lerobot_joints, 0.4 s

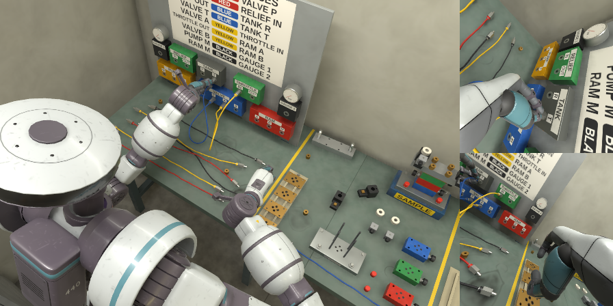R joints 41 61 -50 140 -5 -73 74, 568 -203 947, 43 0 -90, 90 -1 43, 19, tips 24 31 133, 25 85 135, 9 54 92. L joints 43 10 -13 110 -12 -82 158, 830 227 1023, 97 -18 -16, 1 -65 76, 0, tips 23 -53 151, 33 -63 154, 7 -71 153. Torso joints 499. Base. Camera -71 -464 2067, 50 32 -80, 56 -83 2
{"right_j1.pos": 41.4, "right_j2.pos": 60.9, "right_j3.pos": -50.1, "right_j4.pos": 140.5, "right_j5.pos": -5.4, "right_j6.pos": -72.5, "right_j7.pos": 73.8, "right_grip.pos": 16, "right_thumb_x.pos": 24.4, "right_thumb_y.pos": 30.7, "right_thumb_z.pos": 133.1, "right_index_x.pos": 25.5, "right_index_y.pos": 85.4, "right_index_z.pos": 135.2, "right_middle_x.pos": 8.7, "right_middle_y.pos": 54.3, "right_middle_z.pos": 92.5, "left_j1.pos": 42.7, "left_j2.pos": 10.4, "left_j3.pos": -12.9, "left_j4.pos": 110.2, "left_j5.pos": -11.7, "left_j6.pos": -82.5, "left_j7.pos": 157.6, "left_grip.pos": 0, "left_thumb_x.pos": 23.0, "left_thumb_y.pos": -53.3, "left_thumb_z.pos": 151.5, "left_index_x.pos": 33.3, "left_index_y.pos": -62.8, "left_index_z.pos": 153.8, "left_middle_x.pos": 7.5, "left_middle_y.pos": -71.3, "left_middle_z.pos": 152.9, "t1.pos": 499.1, "forward.pos": 0.0, "left.pos": 0.0, "turn_left.pos": 0.0}

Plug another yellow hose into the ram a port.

{"right_j1.pos": 41.4, "right_j2.pos": 60.9, "right_j3.pos": -50.1, "right_j4.pos": 140.5, "right_j5.pos": -5.4, "right_j6.pos": -72.6, "right_j7.pos": 73.7, "right_grip.pos": 16, "right_thumb_x.pos": 24.2, "right_thumb_y.pos": 30.1, "right_thumb_z.pos": 133.1, "right_index_x.pos": 25.1, "right_index_y.pos": 85.3, "right_index_z.pos": 135.1, "right_middle_x.pos": 8.7, "right_middle_y.pos": 54.3, "right_middle_z.pos": 92.6, "left_j1.pos": 42.6, "left_j2.pos": 10.3, "left_j3.pos": -12.7, "left_j4.pos": 110.2, "left_j5.pos": -11.7, "left_j6.pos": -82.3, "left_j7.pos": 157.6, "left_grip.pos": 0, "left_thumb_x.pos": 25.9, "left_thumb_y.pos": -81.3, "left_thumb_z.pos": 137.8, "left_index_x.pos": 29.3, "left_index_y.pos": -47.8, "left_index_z.pos": 146.8, "left_middle_x.pos": 7.5, "left_middle_y.pos": -56.7, "left_middle_z.pos": 146.8, "t1.pos": 498.9, "forward.pos": -0.4, "left.pos": 0.0, "turn_left.pos": 0.0}
